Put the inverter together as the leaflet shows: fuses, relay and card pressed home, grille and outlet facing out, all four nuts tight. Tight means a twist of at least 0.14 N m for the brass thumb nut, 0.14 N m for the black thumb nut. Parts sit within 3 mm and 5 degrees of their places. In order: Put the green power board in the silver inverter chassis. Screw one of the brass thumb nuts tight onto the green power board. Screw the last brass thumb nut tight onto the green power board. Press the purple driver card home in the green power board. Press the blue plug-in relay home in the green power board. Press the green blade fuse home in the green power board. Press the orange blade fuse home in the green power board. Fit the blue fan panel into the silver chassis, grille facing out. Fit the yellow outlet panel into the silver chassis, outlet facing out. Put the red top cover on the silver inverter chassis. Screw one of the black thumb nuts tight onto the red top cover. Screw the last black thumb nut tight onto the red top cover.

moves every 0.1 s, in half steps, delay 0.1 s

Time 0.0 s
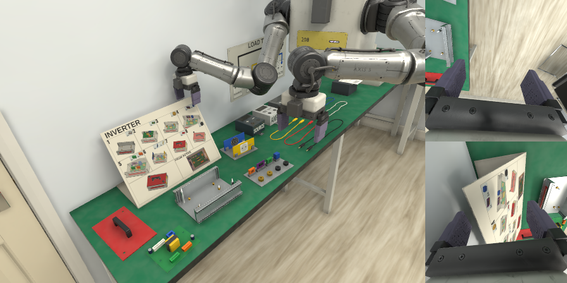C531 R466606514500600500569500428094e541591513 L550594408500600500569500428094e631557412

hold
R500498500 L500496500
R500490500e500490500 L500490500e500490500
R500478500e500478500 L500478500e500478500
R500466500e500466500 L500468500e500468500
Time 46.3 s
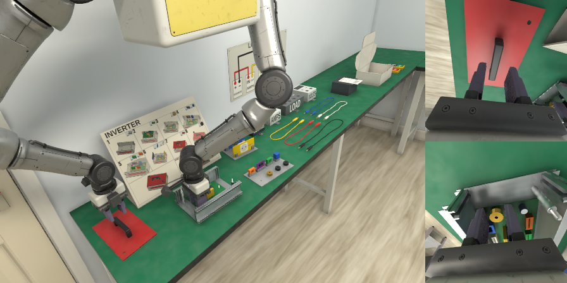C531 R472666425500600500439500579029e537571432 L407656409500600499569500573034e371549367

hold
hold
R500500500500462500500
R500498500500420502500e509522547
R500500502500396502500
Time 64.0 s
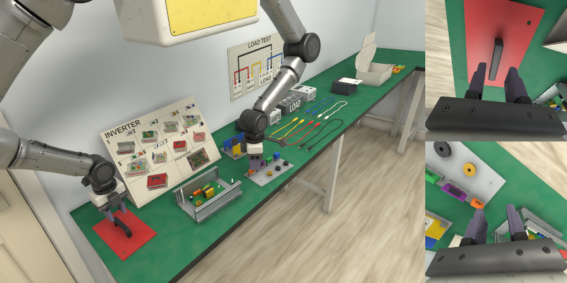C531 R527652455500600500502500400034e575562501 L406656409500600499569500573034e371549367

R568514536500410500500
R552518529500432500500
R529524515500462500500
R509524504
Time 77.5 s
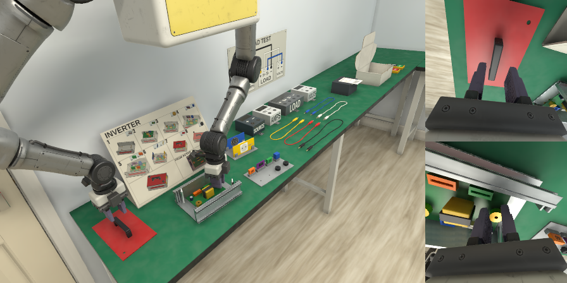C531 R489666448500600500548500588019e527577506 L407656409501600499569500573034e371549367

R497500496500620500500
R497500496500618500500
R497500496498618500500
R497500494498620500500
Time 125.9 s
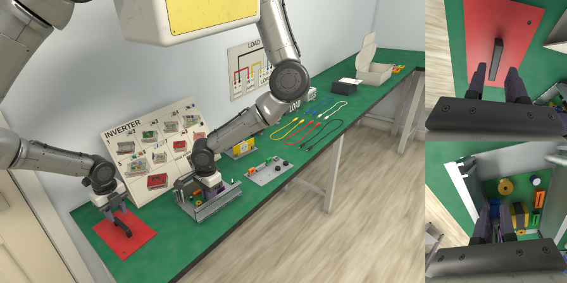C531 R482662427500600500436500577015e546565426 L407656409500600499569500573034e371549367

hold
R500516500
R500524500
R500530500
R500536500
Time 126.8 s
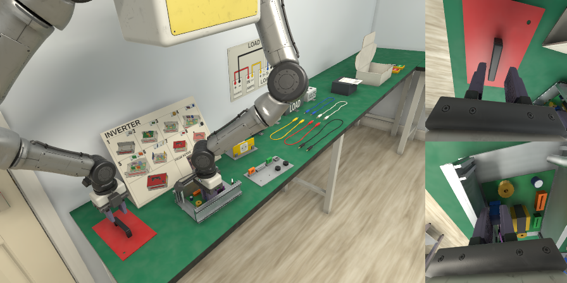C531 R482663427500600500437500577015e545566426 L407657409501600499569500573034e371549367

R500504500
R500498500
R500496500
hold
hold
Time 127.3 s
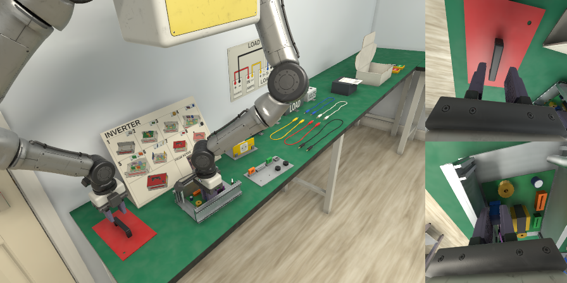C531 R482663427500600500437500577015e545566426 L406656409500600499569500573034e371549367

R500496500500500500510
R498496502500500500506
hold
hold
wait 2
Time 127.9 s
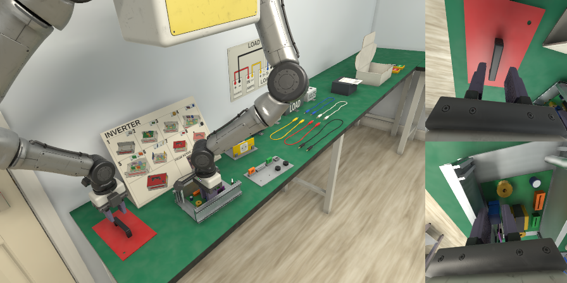C531 R481663427500600500437500577021e545565426 L406656409500600499569500573034e371549367

hold
hold
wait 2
R502488500
R502466502e521490494
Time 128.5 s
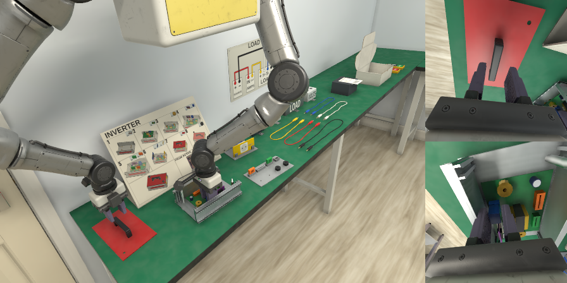C531 R482663427500600500436500577021e545565426 L407656409500600499569500573034e371549367

R517450513e540484495
R539446533e562480503
R563456551500502500500e574478513
R575470561e576480524
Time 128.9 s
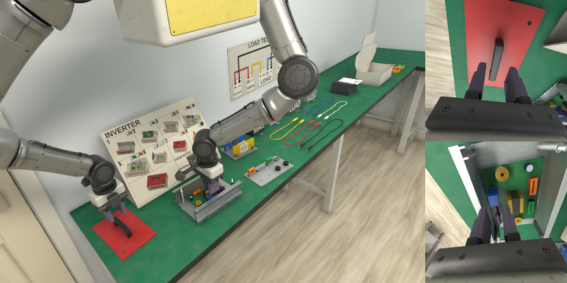C531 R485653430500600500437500577021e554562425 L406656409500600499569500573034e371549367

R578482567e574482535
R578488567500502500500e569484542
R580494567e567482544
R580498567e564482547
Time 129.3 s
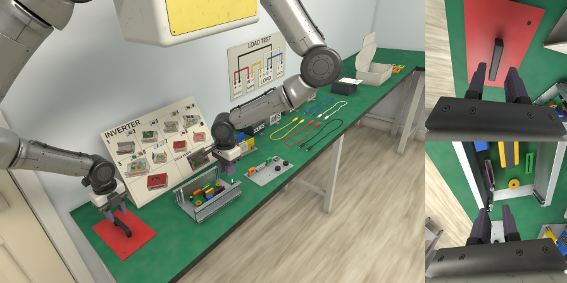C531 R501648444500600500438500578021e569558432 L406656409500600499569500573034e371549367

R580502567502502500500e560480550
R578504567e557480552
R578506567500502500500e553478555
R578506567e549476556
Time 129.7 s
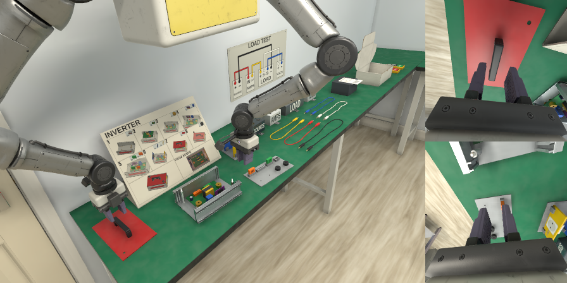C531 R518648459500600500439500579021e583554443 L407656409500600499569500573034e371549367

R578508567500502500500e545476557
R577512565e541476557
R570514558500502500500e532480553
R556516547e520486543
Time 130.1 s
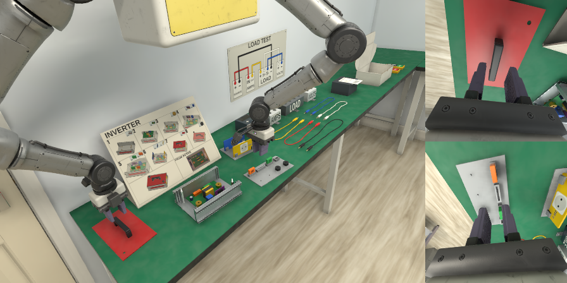C531 R535650473500600500440500580021e593549456 L407656409500600499569500573034e371549367

R536522530e507498527
R515526514e496508513
R502520502e493512503
Re494506499
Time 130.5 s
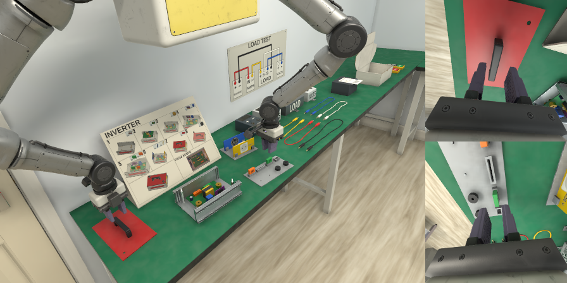C531 R543655481500600500440500580021e595547462 L407656409500600499569500573034e371549367

hold
R500500500
hold
R500514500
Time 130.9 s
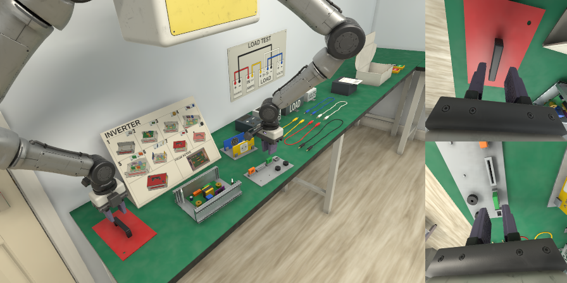C531 R543656481500600500440500580021e594548462 L407656409500600499569500573034e371549367

R500536500500502498500
R500550500
R498550498
R500536500500500500478
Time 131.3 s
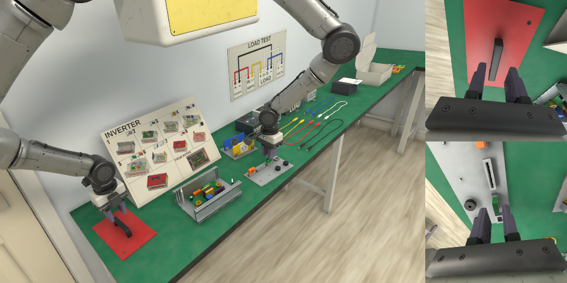C531 R543662481500600500441500581021e590552462 L406656409500600499569500573034e371549367

R500518500
R500506500
hold
hold
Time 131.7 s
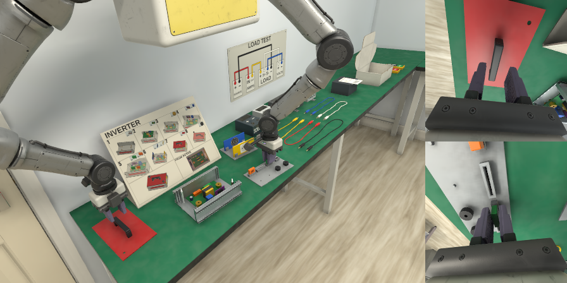C531 R543667480500600500441500581009e587555462 L407656409500600499569500573034e371549367

hold
hold
R500474500e517486503
R496450499e529472501
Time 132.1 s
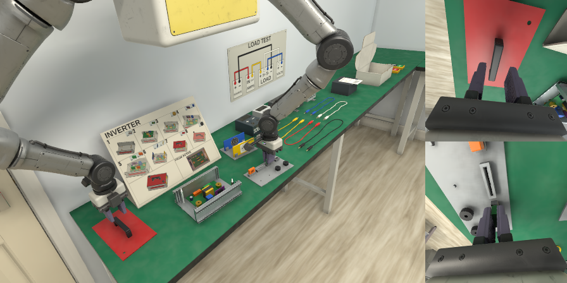C531 R543667480500600500441500581007e587555462 L406656409500600499569500573034e371549367

R477438488e522474486
R448438473e505488471
R424450461500498500500e484506460
R411464458e466522458
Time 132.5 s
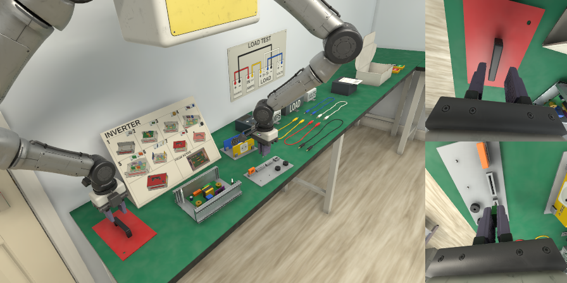C531 R536654477500600500441500580007e591551459 L407656409500600499569500573034e371549367

R404476455500498500500e453532456
R402482455e447534457
R404486453500498500500e441534458
R404486453500496500500e437534459
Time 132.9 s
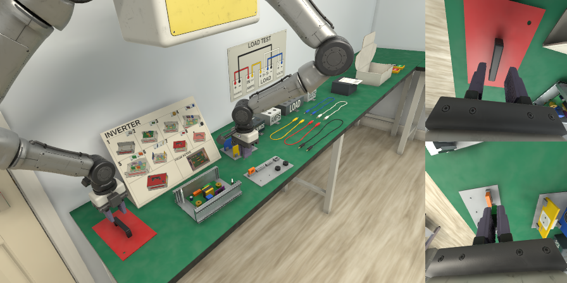C531 R515649467501600500440500580007e583556450 L407656409500600499569500573034e371549367

R404490453e433532460
R404492453500498500500e428530463
R404496455500498500500e425528467
R406498454500498500500e425526469
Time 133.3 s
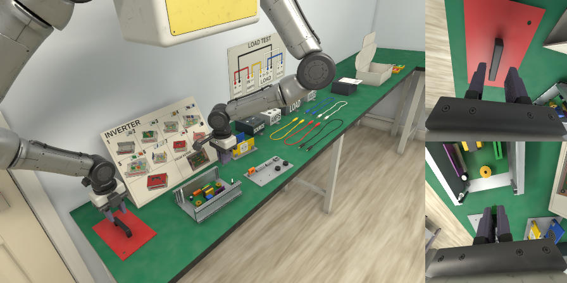C531 R495647456501600500438500578007e568563441 L406656409500600499569500573034e371549367

R419504460500498502500e432520476
R437510469e446516486
R466518484500498500500
R491522496
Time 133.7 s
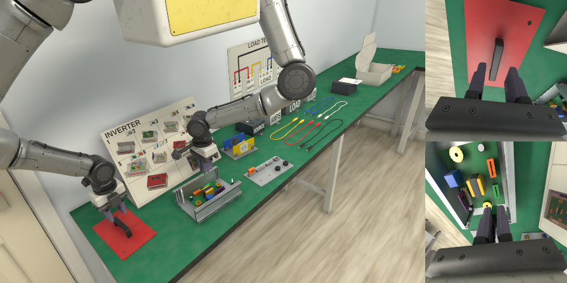C531 R479648448500600500437500577007e553568436 L406656409500600499569500573034e371549367

R502516502
R502506502
hold
hold
R502520500
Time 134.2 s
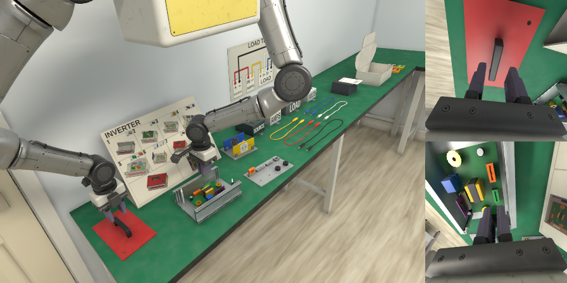C531 R479651448500600500436500577007e551569436 L406656409500600499569500573034e371549367

R502540500
R500546500
R500542500
R500532500
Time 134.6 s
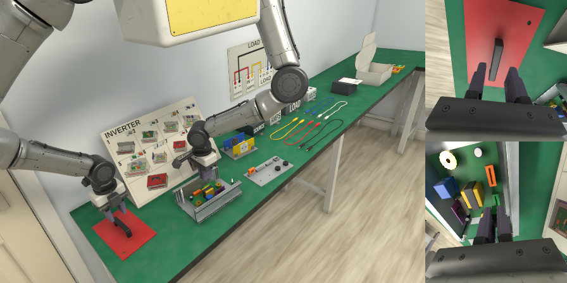C531 R479658448501600500437500577007e549571437 L406656409500600499569500573034e371549367

R500522500
R498518500
R500516500
R500512500
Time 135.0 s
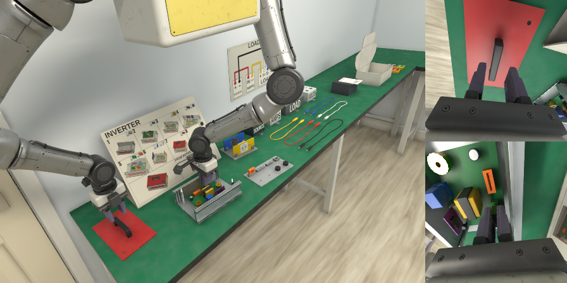C531 R479663448500600500436500577007e546572439 L407656409500600499569500573034e371549367

hold
hold
R500518500
R500524500
R500528500e491508516
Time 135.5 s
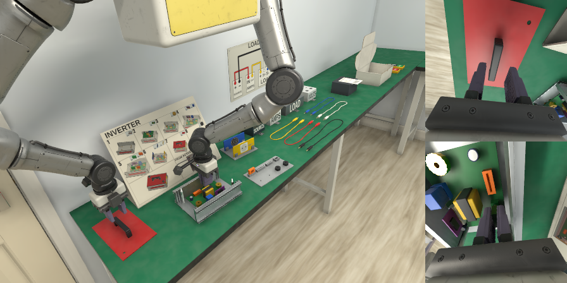C531 R479664448501600500437500577007e546572439 L407656409501600499569500573034e371549367

R500528500
hold
hold
R500520500
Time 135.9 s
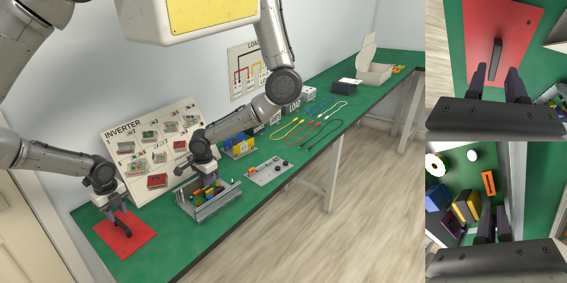C531 R479665448500600500437500577007e546572440 L407657409501600499569500573034e371549367

R500510500
R500504500
R500500500
R500498500
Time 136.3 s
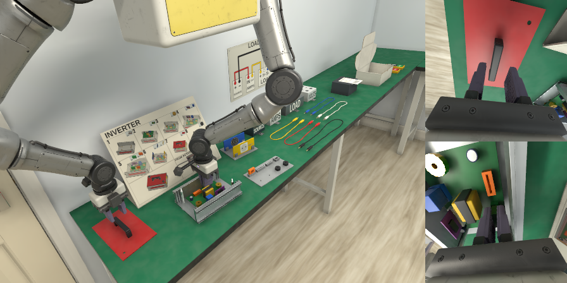C531 R479664448500600500437500577007e546572440 L407656409500600499569500573034e371549367

hold
hold
R500498500500500500510
R500498500500500500507
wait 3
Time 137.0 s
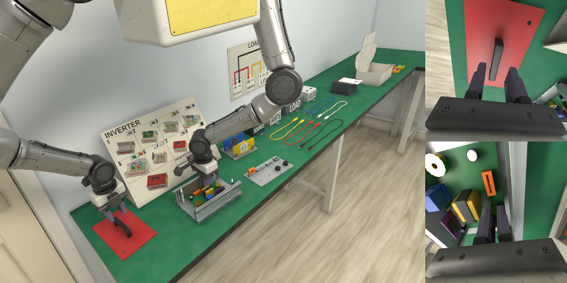C531 R479664448500600500437500577010e546572440 L406656409500600499569500573034e371549367

hold
R502490500
R504468501
R524456508500502500507
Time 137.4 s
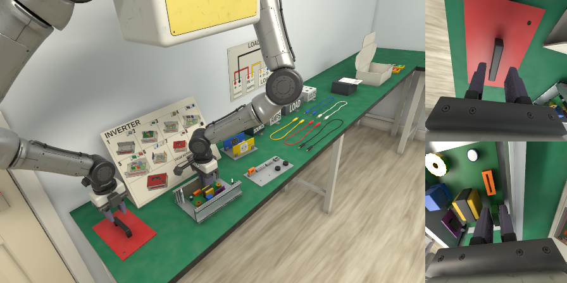C531 R479663448500600500437500577014e546572439 L406656409500600499569500573034e371549367

R555458520e564480502
R581468530500502498500e578476514
R590478536500502500500e581472519
R592484536500502500500e579468520
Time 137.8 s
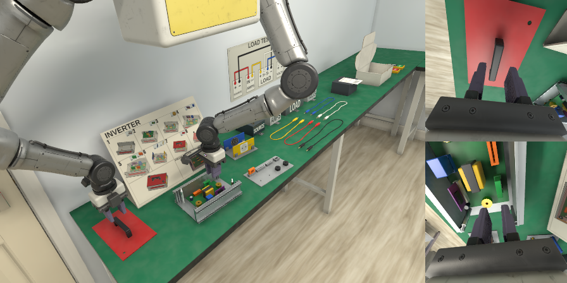C531 R489655452501600500438500578021e559568439 L407656409501600499569500573034e371549367

R592488534500504500500e575466523
R592492534e572464527
R592496536500502500500e567464530
R581502532500502500500e556468528
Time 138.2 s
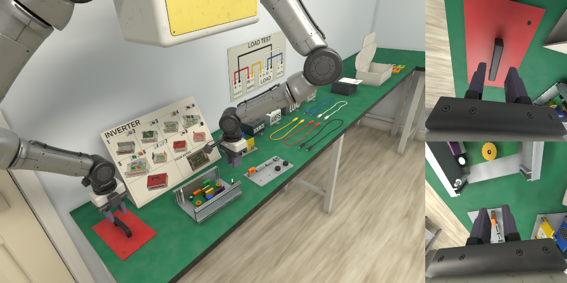C531 R509652460500600500439500579021e575560444 L407656409501600499569500573034e371549367

R564508525500502500500e539478523
R539516515e519490515
R517522505e500502508
R504520501e493506503
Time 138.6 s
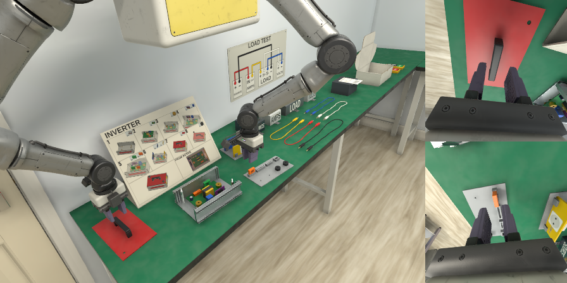C531 R523653465500600500440500580021e584555449 L407656409501600499569500573034e371549367

R498510500e494506501
Re498502500
hold
R500500500
